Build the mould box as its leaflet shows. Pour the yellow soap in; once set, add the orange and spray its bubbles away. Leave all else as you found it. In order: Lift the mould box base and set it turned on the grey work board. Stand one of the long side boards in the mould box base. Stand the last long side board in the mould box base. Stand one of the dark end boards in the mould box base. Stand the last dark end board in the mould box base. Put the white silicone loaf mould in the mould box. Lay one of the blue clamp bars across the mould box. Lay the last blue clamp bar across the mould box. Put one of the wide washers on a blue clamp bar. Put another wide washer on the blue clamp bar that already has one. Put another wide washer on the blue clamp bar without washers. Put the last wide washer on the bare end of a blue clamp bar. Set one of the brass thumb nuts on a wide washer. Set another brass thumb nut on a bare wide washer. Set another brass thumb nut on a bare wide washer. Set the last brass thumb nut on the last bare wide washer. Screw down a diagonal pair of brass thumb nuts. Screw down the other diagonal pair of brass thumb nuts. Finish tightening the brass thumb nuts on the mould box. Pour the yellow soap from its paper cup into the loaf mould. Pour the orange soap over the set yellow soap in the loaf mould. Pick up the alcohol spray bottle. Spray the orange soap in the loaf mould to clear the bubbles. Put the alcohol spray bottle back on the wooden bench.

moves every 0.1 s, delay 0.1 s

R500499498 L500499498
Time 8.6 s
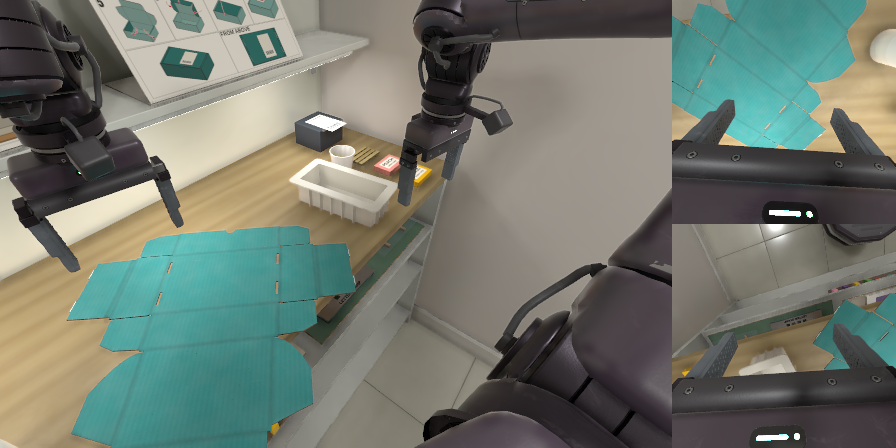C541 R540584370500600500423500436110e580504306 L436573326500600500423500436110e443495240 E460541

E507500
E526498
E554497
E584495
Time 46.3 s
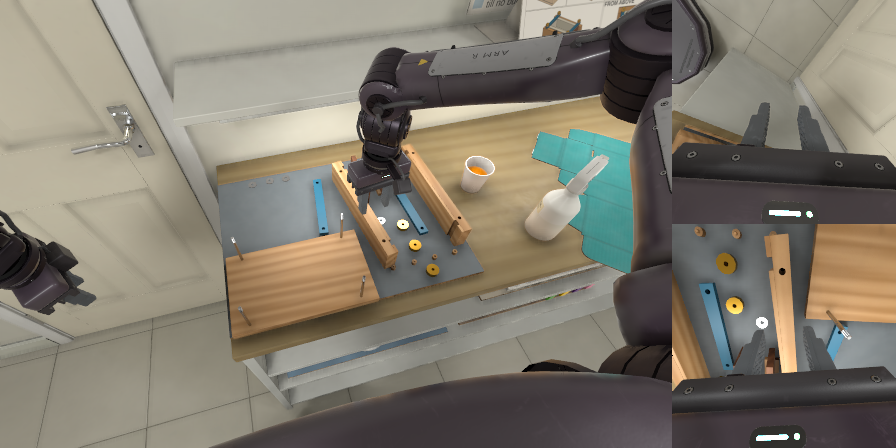C554 R521639363500600500408500461043e576538323 L393632311495598517428485568032e371546232 E484554

R501519499
R501523499
R500521500
R501519500
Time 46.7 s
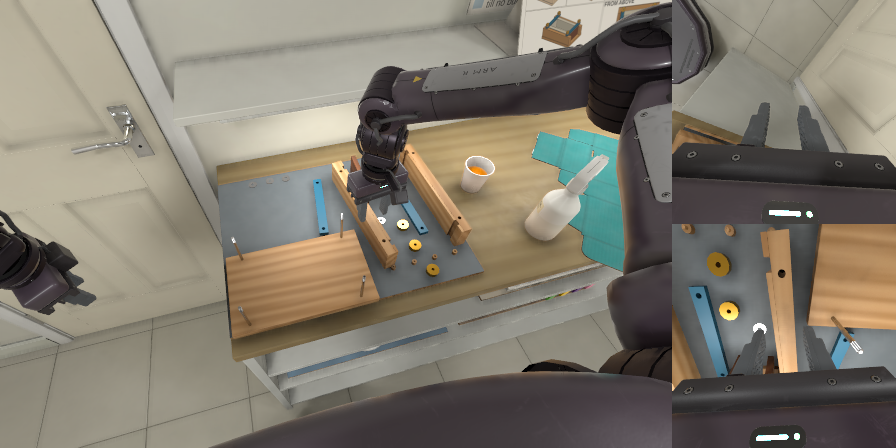C554 R521647363500600500408500461043e575542324 L393632311495598517428485568032e371546232 E484554

R501518499
R501517498
R500514499
R501508499
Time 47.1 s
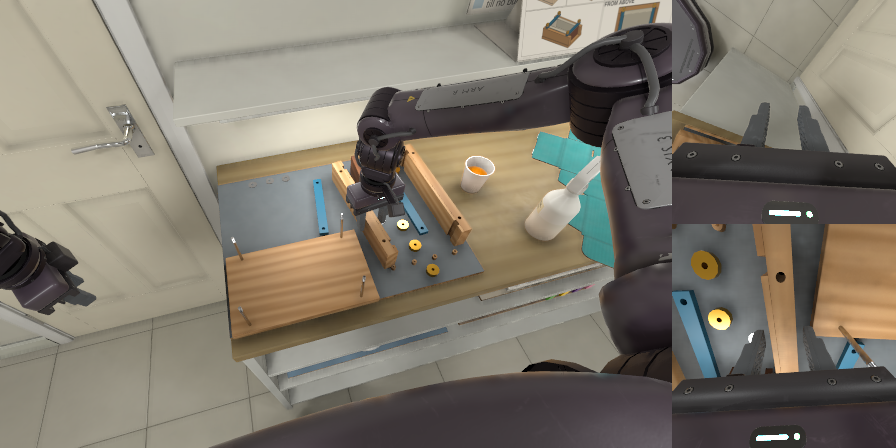C554 R521656363500600500408500461043e573547325 L393632311495598517428485568032e371546232 E484554

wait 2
R501499499500500500460
R501499499500500500460
R501499499500500500460
hold
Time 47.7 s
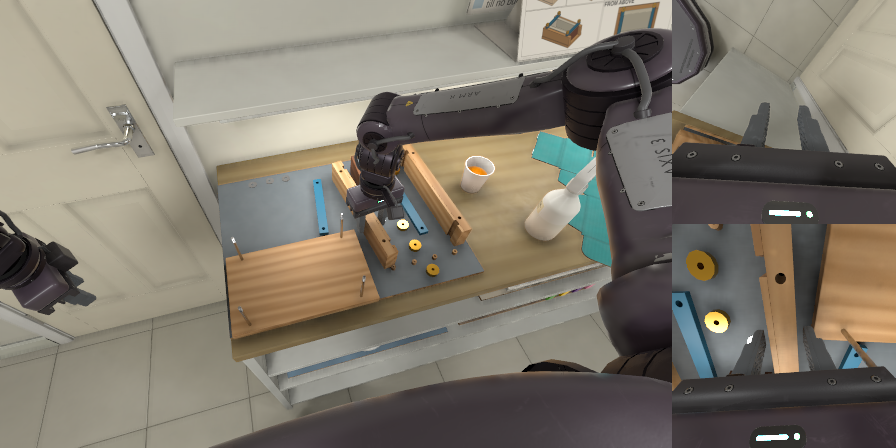C554 R521657363500600500408500461043e572548325 L393632311495598517428485568032e371546232 E484554

hold
R501499499500500500464
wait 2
R501498499
R501492499
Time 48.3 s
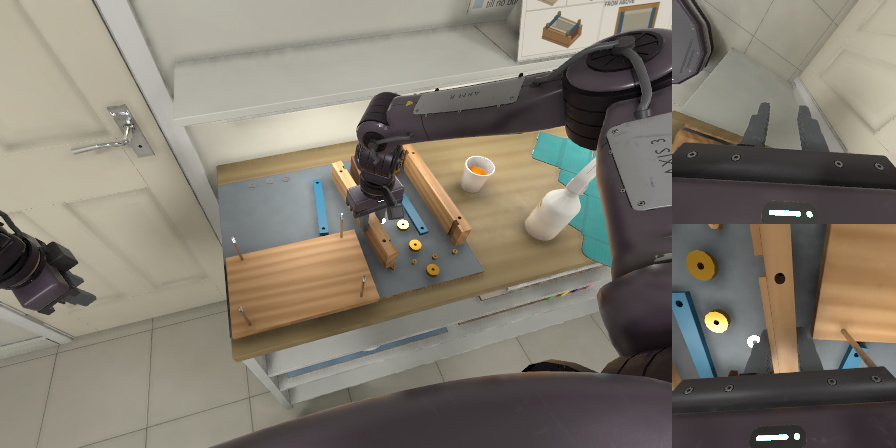C554 R521657363500600500408500461026e572548325 L393632311495598517428485568032e371546232 E484554

R501485499e498490500
R500479499
R500476499
R501479499
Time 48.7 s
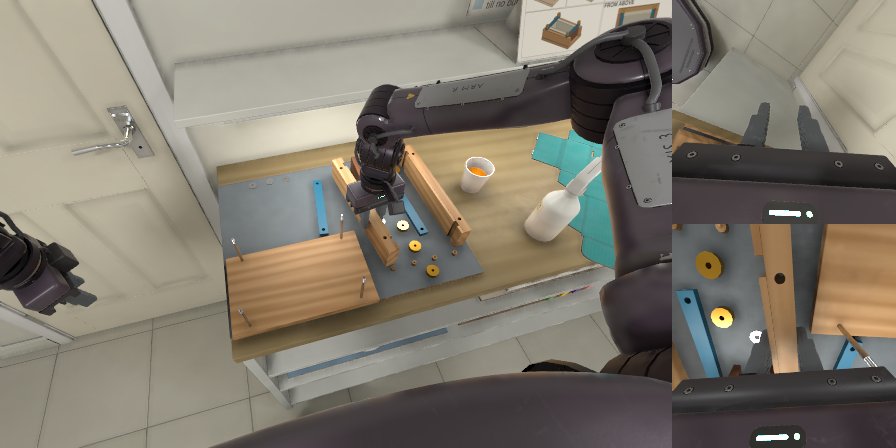C554 R521653363501600499408500461026e573545324 L393632310495598517428485568032e371546231 E484554

R501484500
R500491500
hold
R501499499
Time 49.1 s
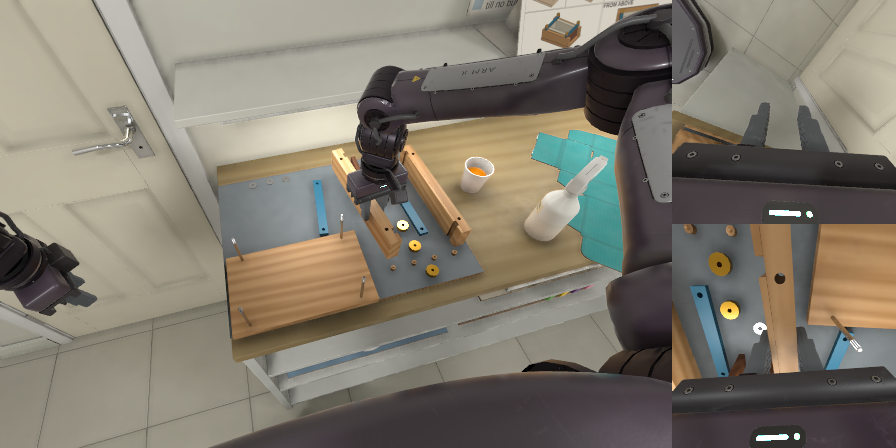C554 R521646363501600500408500461026e574542324 L393633311495598517428485568032e371546232 E484554

hold
R501497499501499501500
R500491498503494501500
R498484496505489501500
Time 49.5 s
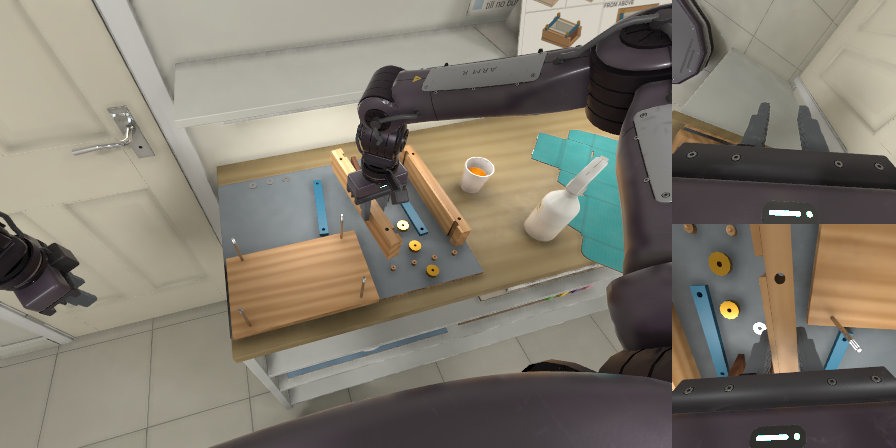C554 R521646363500600500409500459026e575542323 L393633310495598517428485568032e371546231 E484554

R497475494506484501500
R497469491507480501500
R496467487506477501500e509479491
R495469483505476499500
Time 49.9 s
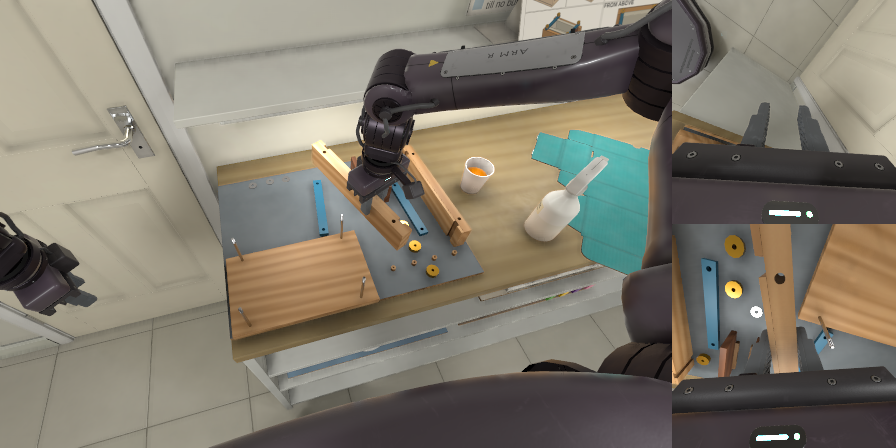C554 R519635360498600509423504436026e580536321 L393632310495598517428485568032e371546231 E484554

R492473478504477498500
R490479473502477498500
R489485468501476498500
R488489464500476498500e493490498 L501500499
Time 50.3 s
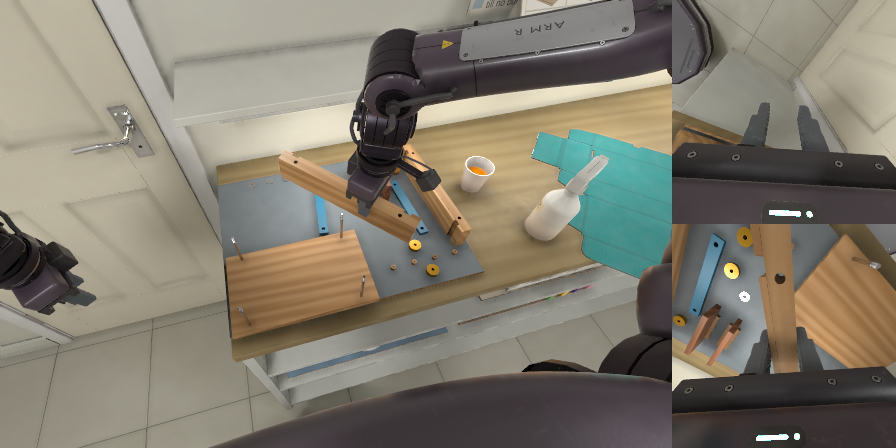C554 R515624350497599512452509413026e582528317 L393632311495598517428485568032e371546232 E484554

R486494461499477498500e489490500
R484499460498477498500
R482504460497477498500
R482507462497477497500
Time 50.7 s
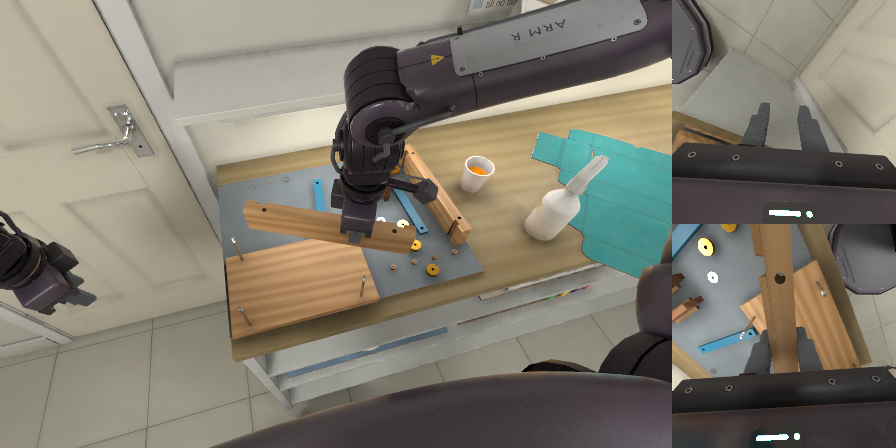C554 R508623333497600509487508401026e579524317 L393632311495598517428485568032e371546232 E484554

R481508466496478498500
R482509471496480499500
R486507480496485499500e479501505
R491504488497490500500e485500502
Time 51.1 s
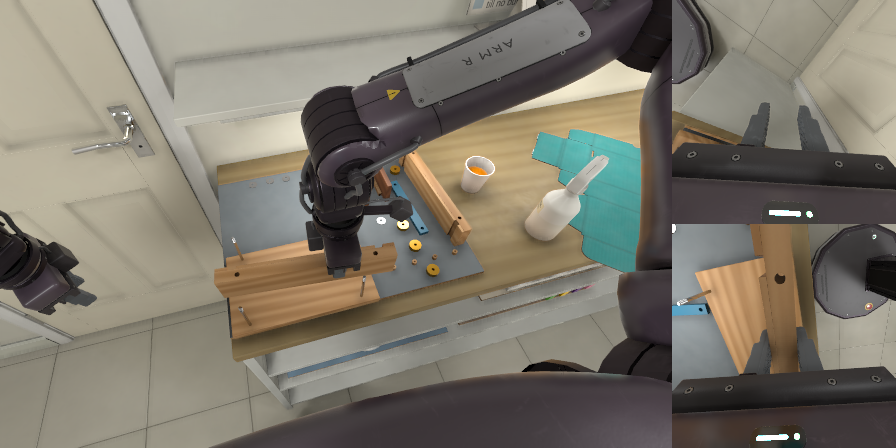C554 R500628319500600502520502402026e568524321 L393632311495598517428485568032e371546232 E484554

R496501494499495501500
hold
hold
R501498499499500501500
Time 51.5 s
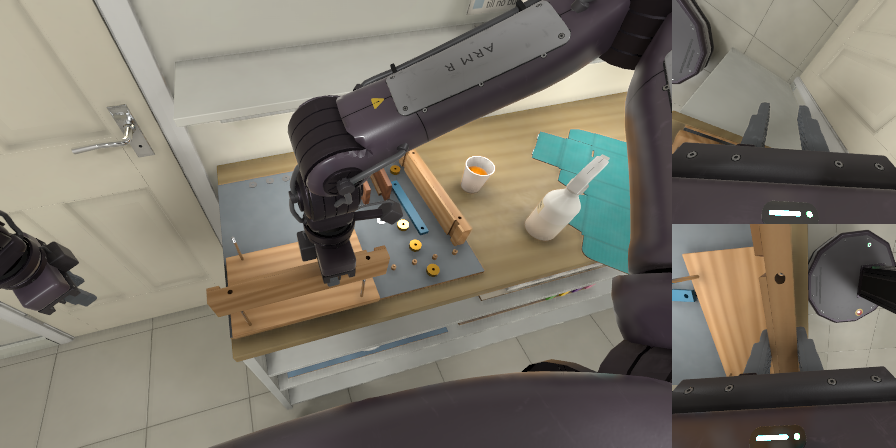C554 R498628317500600501526501404026e564524321 L393632311495598517428485568032e371546232 E484554

hold
hold
R501499499
R501501499
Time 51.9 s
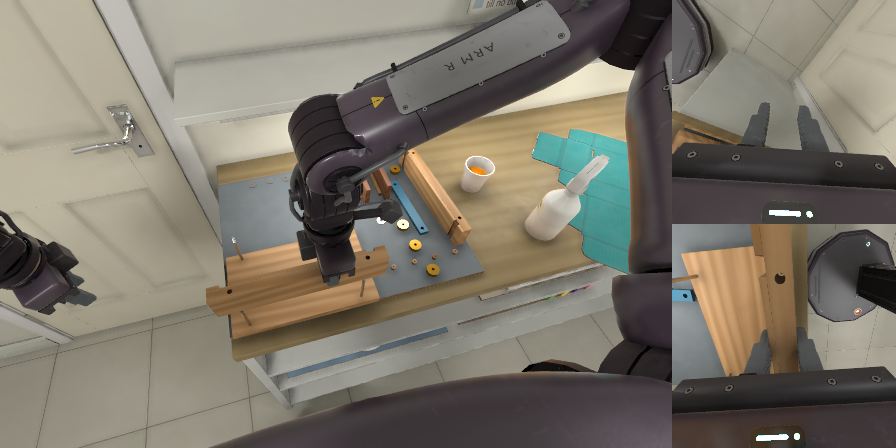C554 R498628317500600500526500404026e564524321 L393632311495598517428485568032e371546232 E484554

R501502499
R501503499
R501503499
R501503499
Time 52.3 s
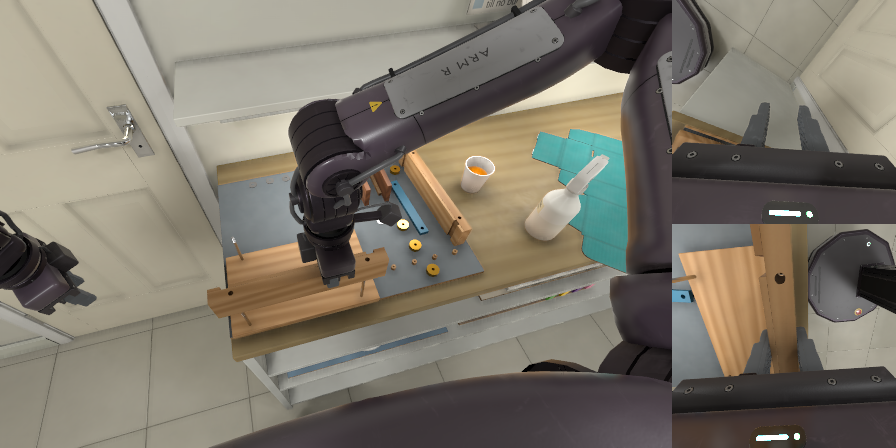C554 R498630317500600500526500404026e563525322 L393632311495598517428485568032e371546232 E484554

R501504499
R501504499500500501500
R501503499
R501503499
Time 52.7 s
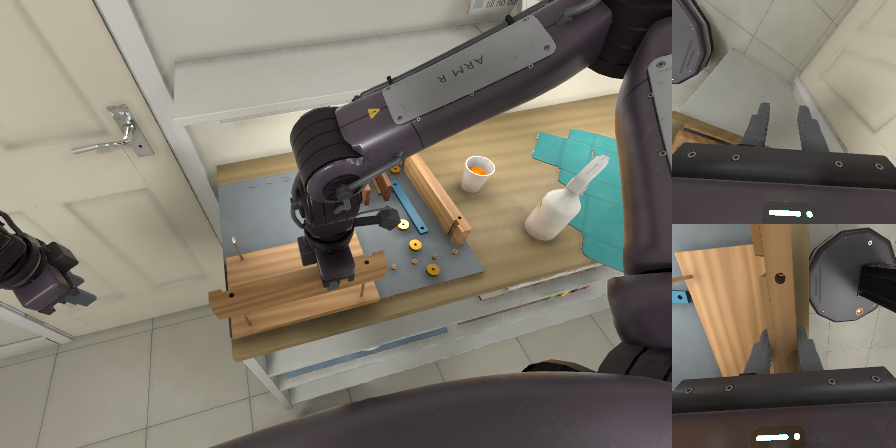C554 R498632317500600500526500403026e563526322 L393632311495598517428485568032e371546232 E484554

R501503499
R501503499
R501503499
hold
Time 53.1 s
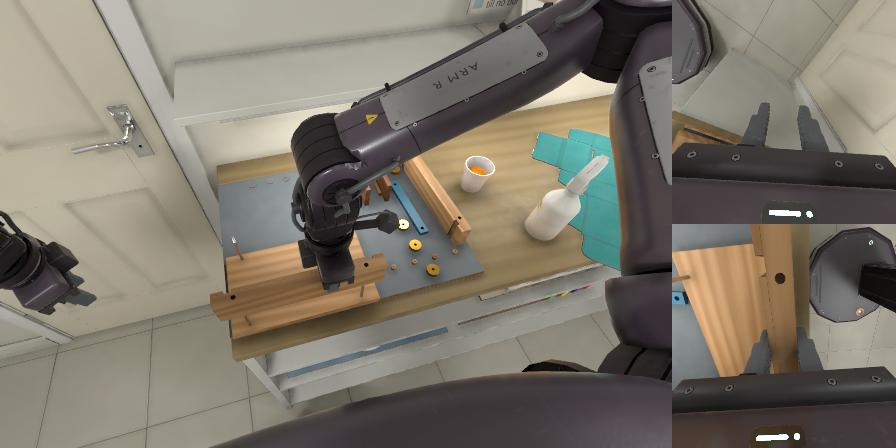C554 R498635317500600500526500403026e563528323 L393632311495598517428485568032e371546232 E484554

hold
R501499499
hold
hold
R501504499
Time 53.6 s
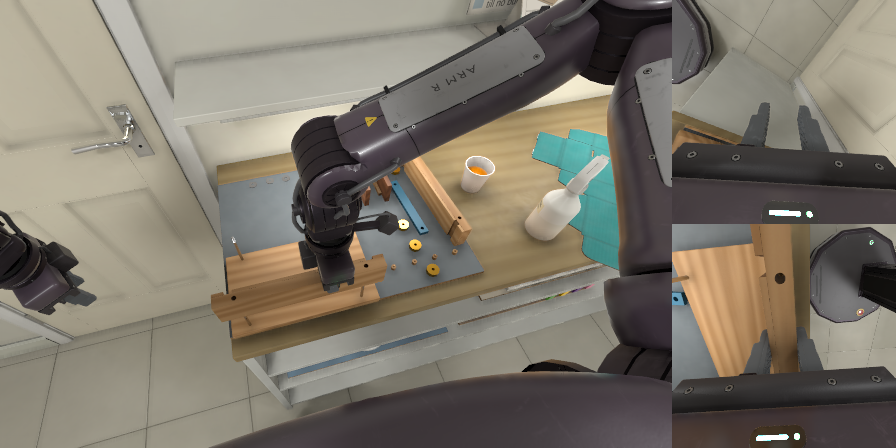C554 R498635317500600500526500403026e562528323 L393632311495598517428485568032e371546232 E484554

R501510499
R501513499
R501513499
R502513499e494507502
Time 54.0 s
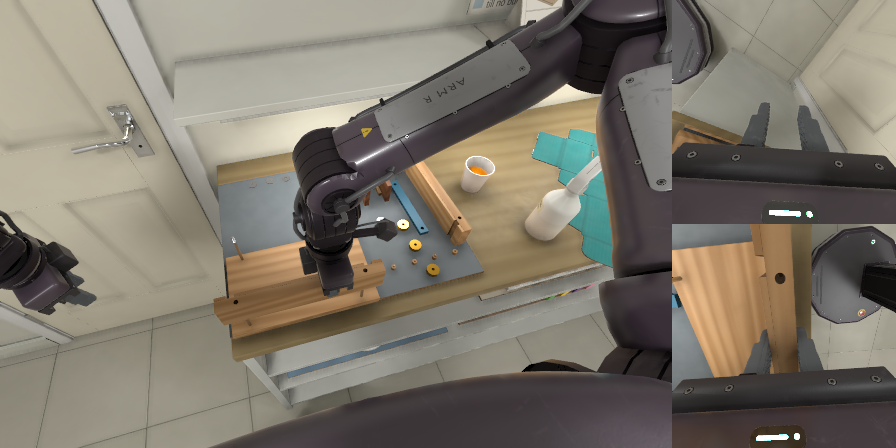C554 R498640317500600500526500403026e561531324 L393632311495598517428485568032e371546232 E484554

R502513499e495507502
R501513498e495509502
R501513499
R501512499
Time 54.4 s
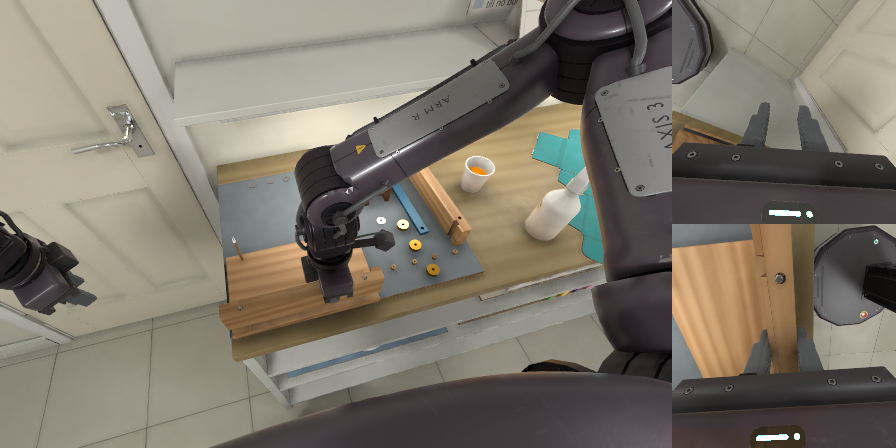C554 R498647317500600500526500403026e559534325 L393632311495598517428485568032e371546232 E484554

R501510499
R501508499
R501505499
hold
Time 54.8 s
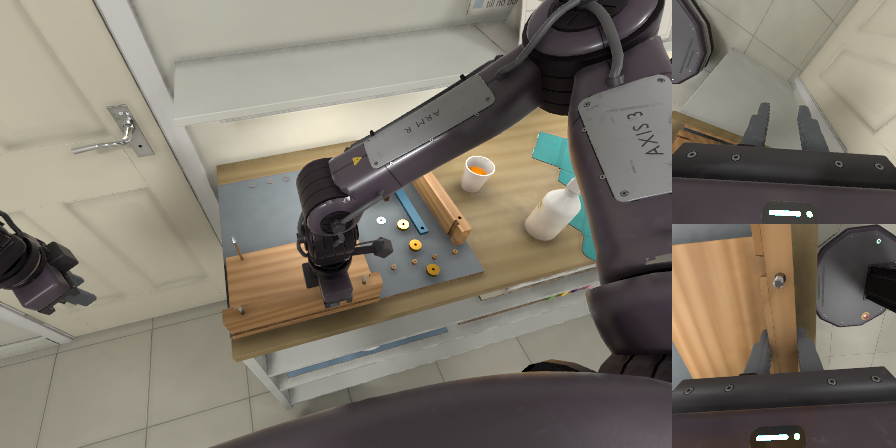C554 R498652317500600500526500403026e558538326 L393632311495598517428485568032e371546232 E484554

R501499499
hold
hold
R501500499500500501511
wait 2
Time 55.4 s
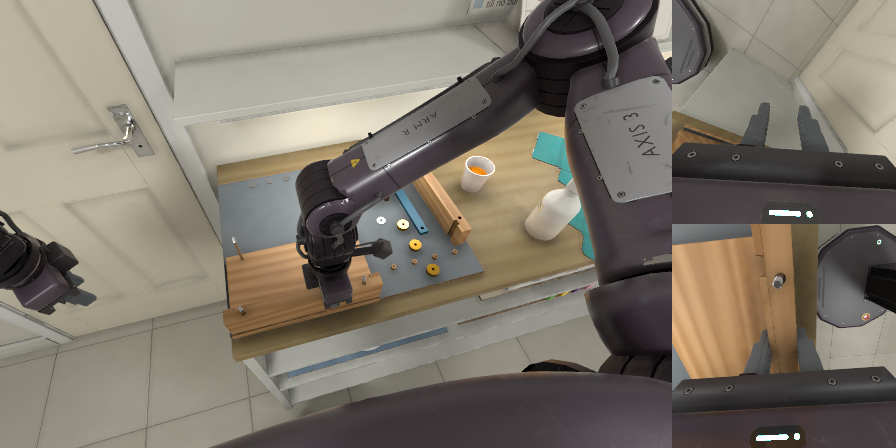C554 R498652317500600500526500403026e557538326 L393632311495598517428485568032e371546232 E484554

hold
hold
hold
hold
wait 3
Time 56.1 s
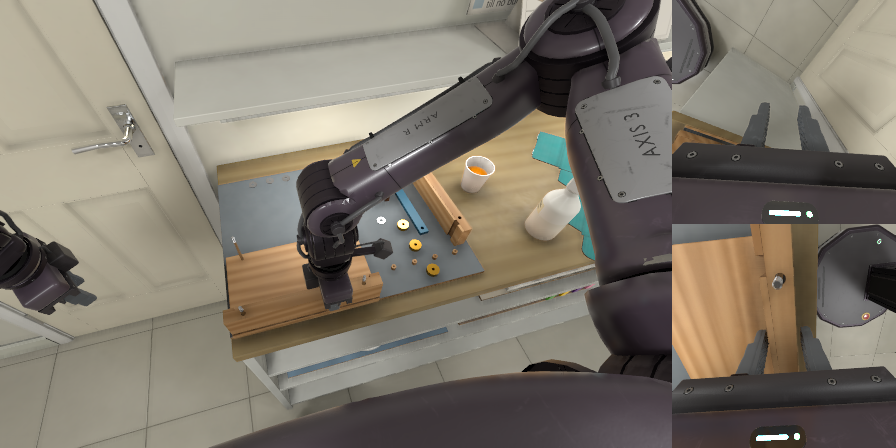C554 R498652317500600500526500403037e557538326 L393632311495598517428485568032e371546232 E484554

R501494500
R501484500
R501475499
R501470499e505481495
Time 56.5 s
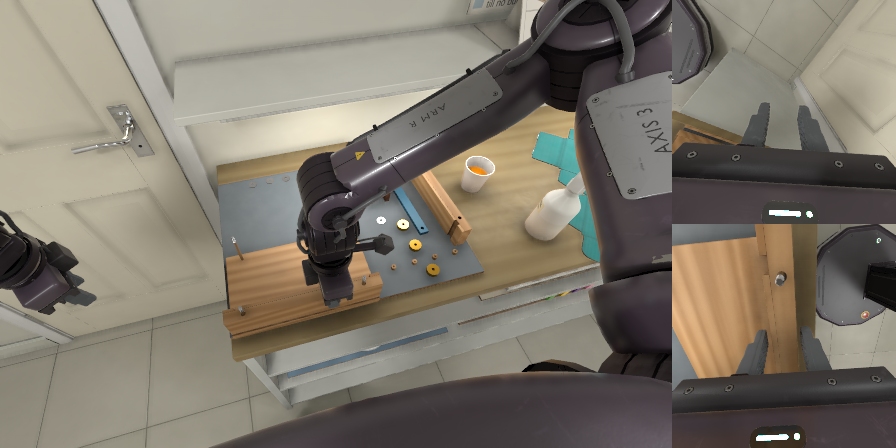C554 R498648317499600500526500403037e559536326 L393632311495598517428485568032e371546232 E484554

R503471501500502500500
R506477503500504499500
R512483509500509499505
R521486518500516499500
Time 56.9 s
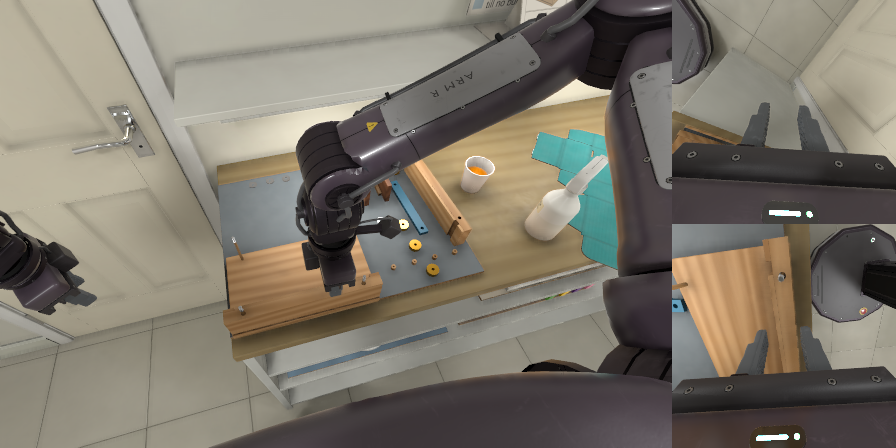C554 R499637319500600500521500402037e563529324 L393632311495598517428485568032e371546232 E484554

R529488525500521499500
R536490530501524499500e530497491
R538493534501524499500e529500491
R539496534501524499500e527503491
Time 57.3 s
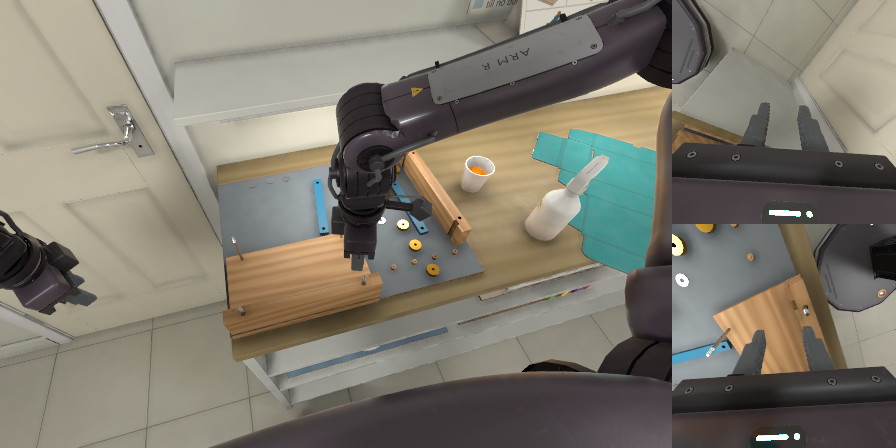C554 R512632331501600501489501401042e575528320 L393632311495598517428485568032e371546232 E484554

R538500534501523500500e524505492 Le502496504
R538502534501522500500e520507493
R538504534501522500500
R539505534501522500500e517518496
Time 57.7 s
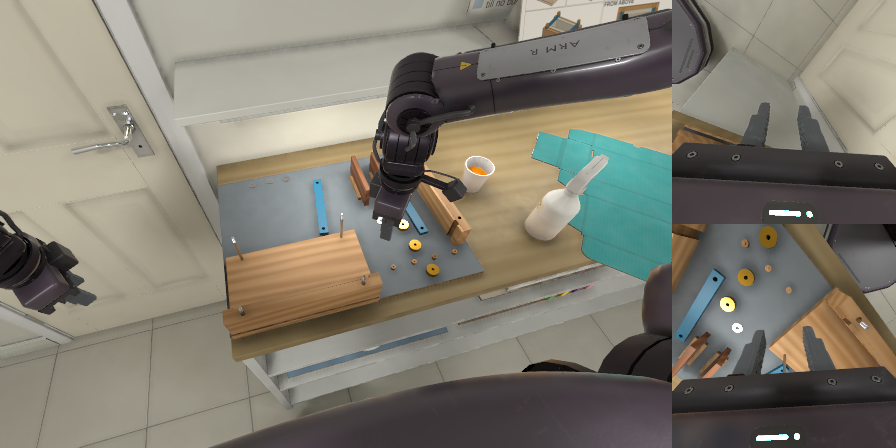C554 R529632346502600501455502411042e587530316 L393632311495598517428485568032e371545232 E484554

R538506533501522500500
R538507532500522500500
R538507533500523501500
R537508533501523501500
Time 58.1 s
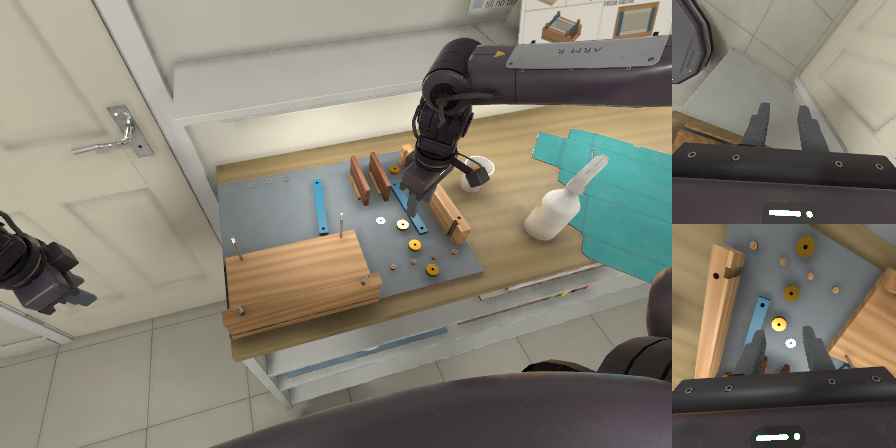C554 R546635361502600500427501431042e594536314 L393632311495598517428485568032e371545232 E484554

R536508531501522501500
R532506528500520501500
R526504522500517501500
R518503515501512500500
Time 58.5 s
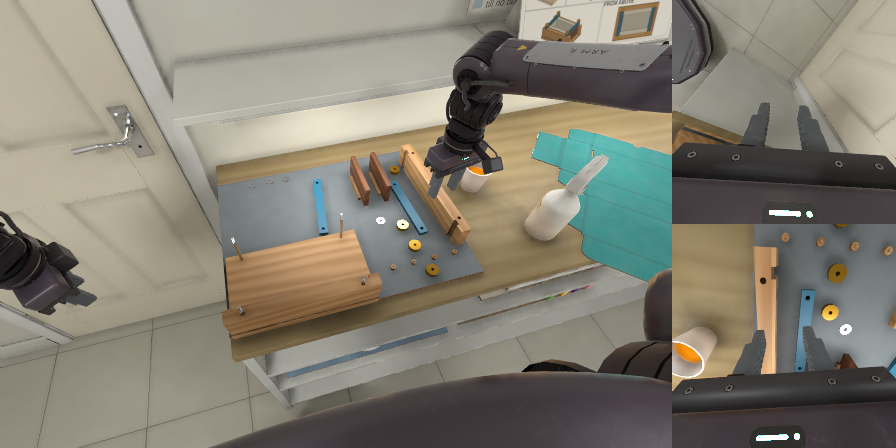C554 R561639375500600500409500458042e594540314 L393632311495598517429485568032e371545232 E484554

R510502508501507500500
R504499502
R501499499
hold
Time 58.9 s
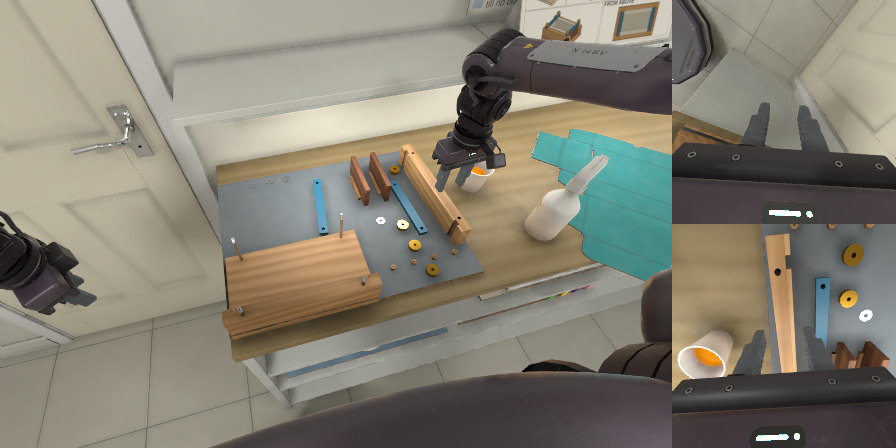C554 R565639378500600500406500467042e594542314 L393632311495598517429485568032e371545232 E484554

hold
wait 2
R499499498
hold
hold
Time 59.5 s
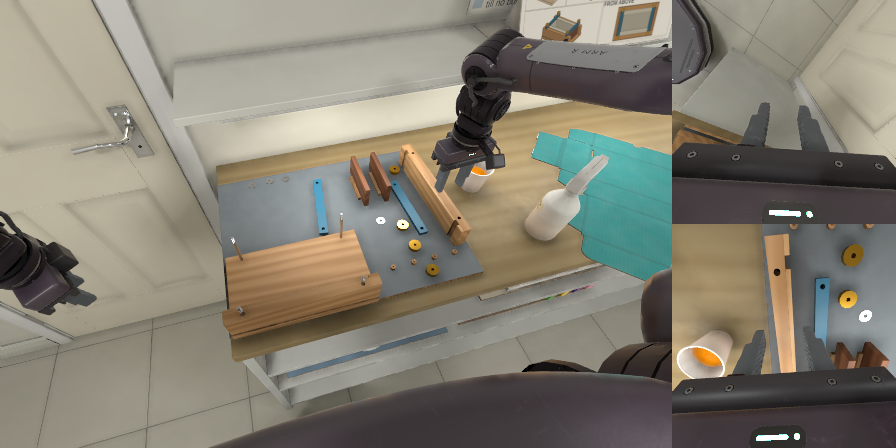C554 R564640378500600500406500467042e594542314 L393632311495598517428485568032e371545232 E484554

hold
R500509499
R500519500500501500500
R501522499
R500520499500500500500
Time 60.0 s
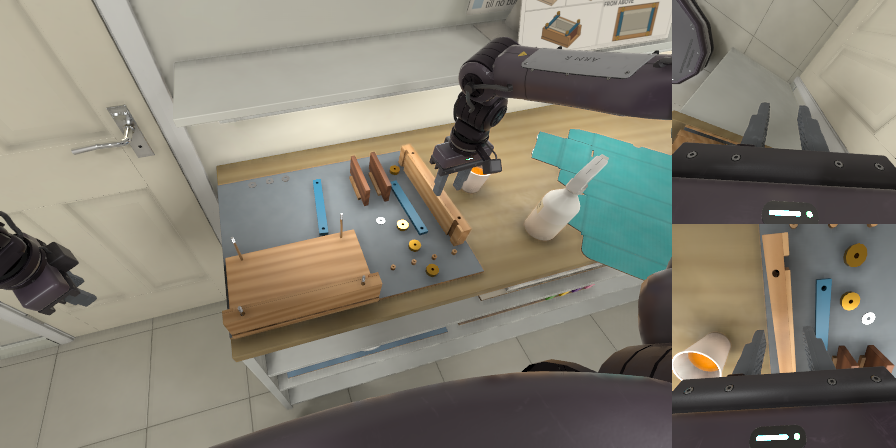C554 R564644378500600500405500467042e593544316 L393632311495598517428485568032e371545232 E484554

R500519499
R500518499
R500516499
R500514499e495515503
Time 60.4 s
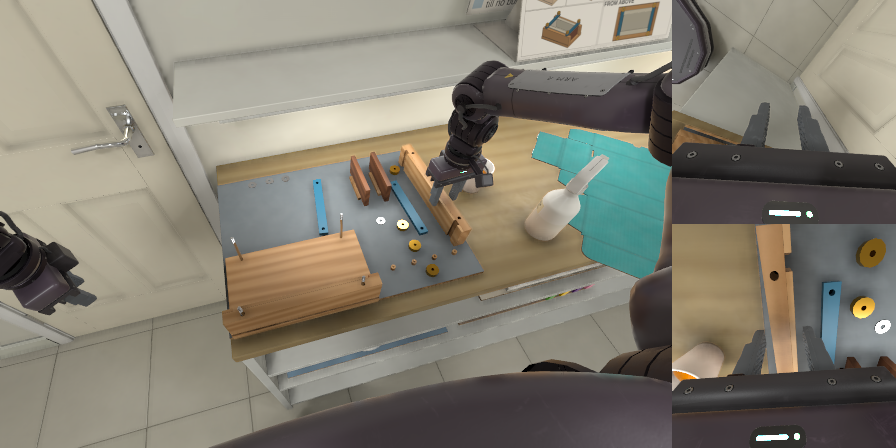C554 R564653378500600500405500467042e591548317 L393632311495598517429485568032e371545232 E484554

R500508499
hold
hold
R501499498500500500460
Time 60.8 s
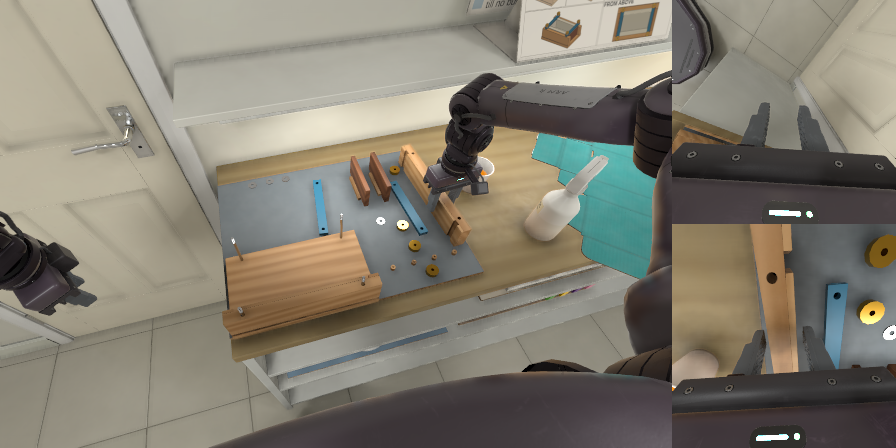C554 R564657378500600500405500467042e591552317 L393632311495598517428485568032e371545232 E484554

R500499498500500500460
R500499499500500500460
hold
hold
R500499498500500500467
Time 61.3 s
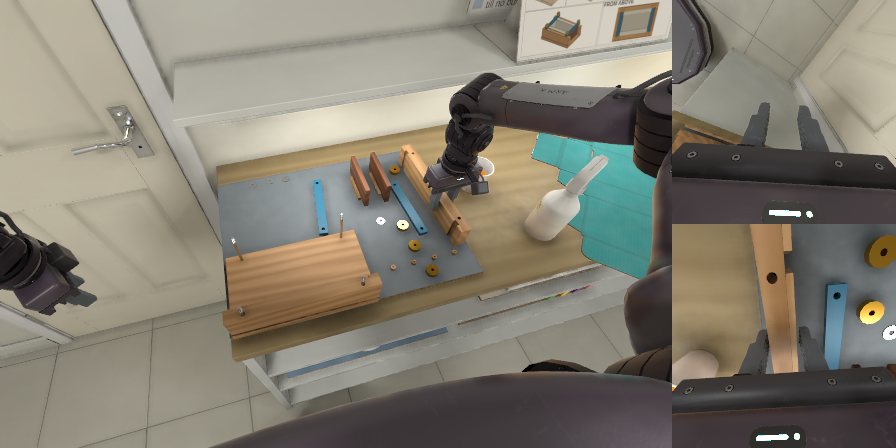C554 R564657378500600500405500467027e591552317 L393632311495598517428485568032e371545232 E484554

hold
hold
R501498499
R501492499
R500484499
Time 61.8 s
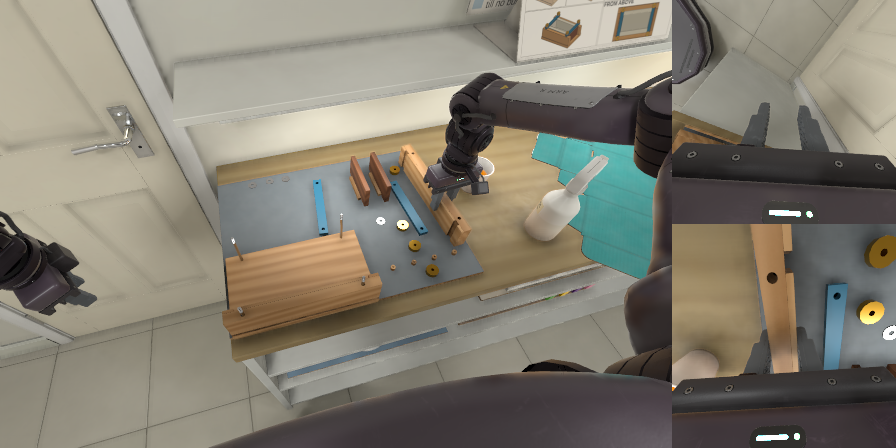C554 R565657378500600500406500467026e591552317 L393632311495598517428485568032e371545232 E484554

R499478499
R500477498
R500480499
R499484499
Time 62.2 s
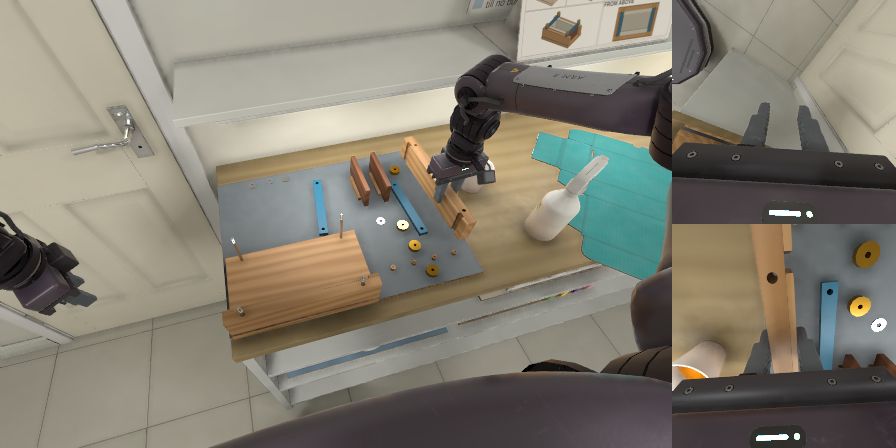C554 R565649378500600500405500467026e593549316 L393632310495598517429485568032e371545232 E484554

R499490499
hold
hold
R494492497503494501500
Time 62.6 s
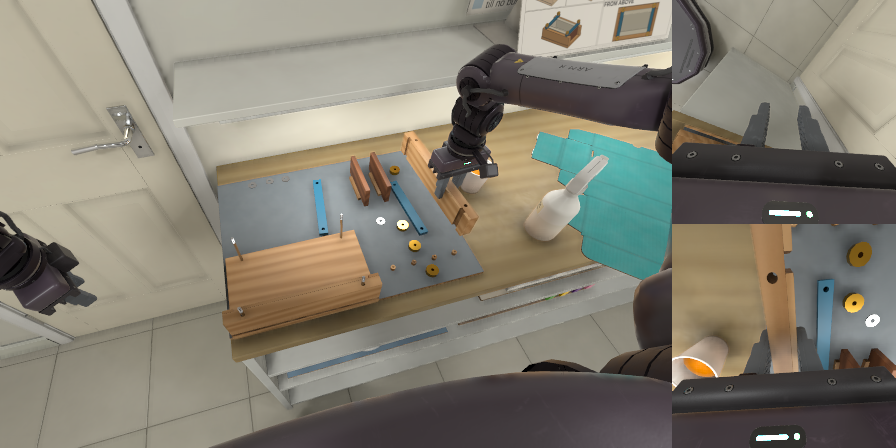C554 R564646378500600499405500467026e593548315 L393632311495598517428485568032e371545232 E484554

R487485495505488502500
R479478492506482502500
R472475488506478502500
R466475487506476501500e500487498
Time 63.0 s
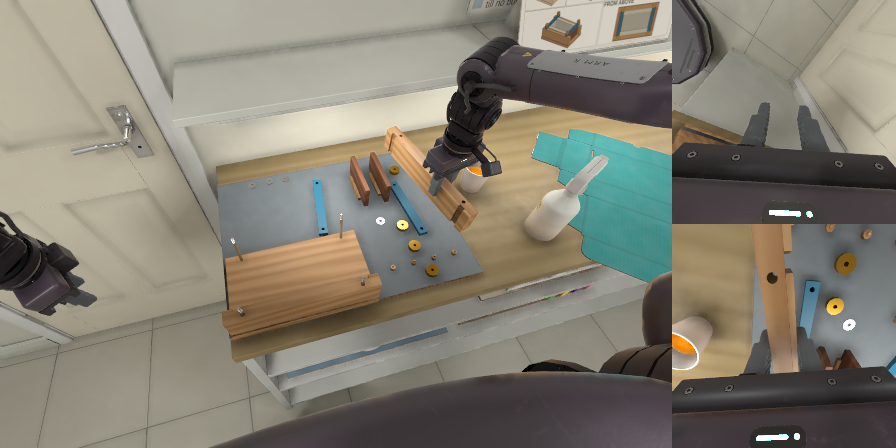C554 R557639376497600506415501448026e596545313 L393632310495598517429485568032e371545232 E484554

R463477486505476500500e494487502
R461479485504477500500e490489505
R461481485503478499500
R460484485503479499500
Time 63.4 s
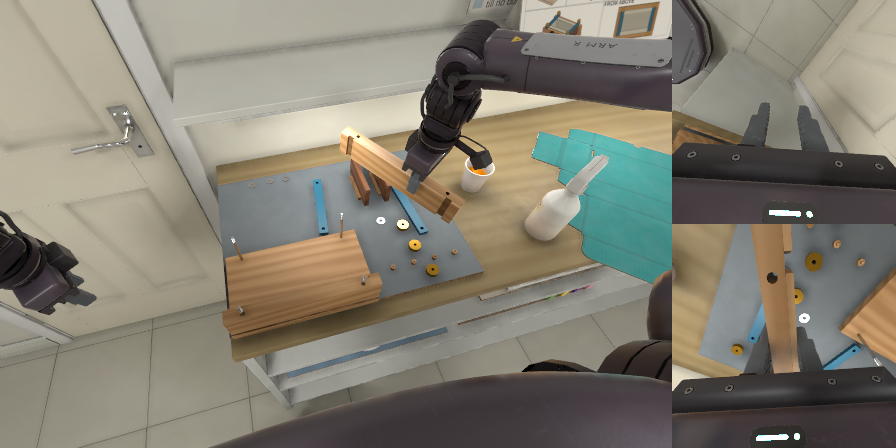C554 R541630370494599511439505421026e596540312 L393632311495598517428485568032e371545232 E484554

R459487484502480499500
R459489485501480498500
R458491486500480498500e468491514
R457493486499480498500e465490513
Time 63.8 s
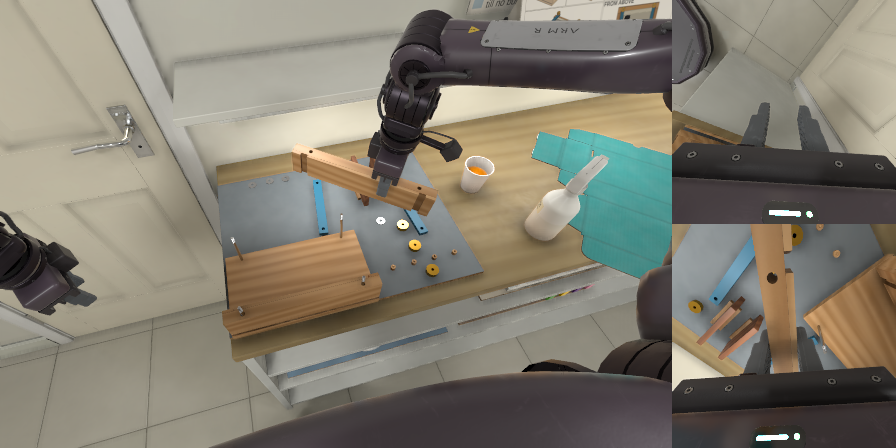C554 R523625364495599511467508406026e588536317 L393632311495598517428485568032e371545232 E484554

R458495485499480498500e463493512
R459499485499480498500e461496511
R459502485498480498500
R461505485497481498500
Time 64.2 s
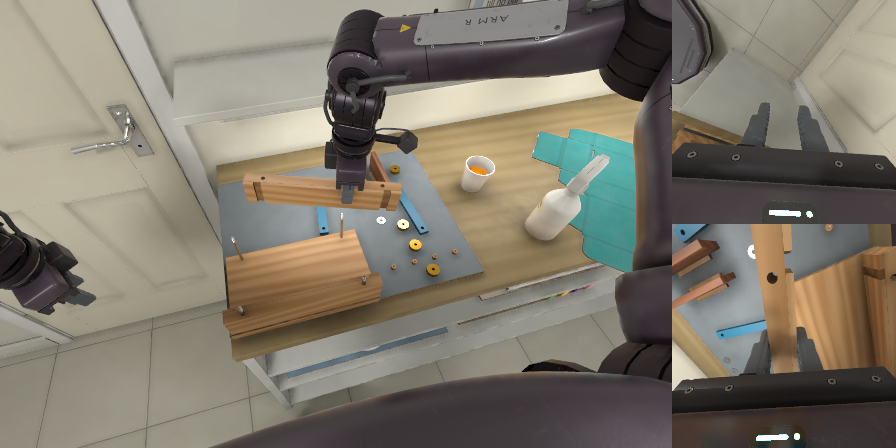C554 R504624358497600507499507400026e572532322 L393632311495598517428485568032e371545232 E484554

R464506485496482498500
R473506488497486498500
R483505492498490499500
R493502496
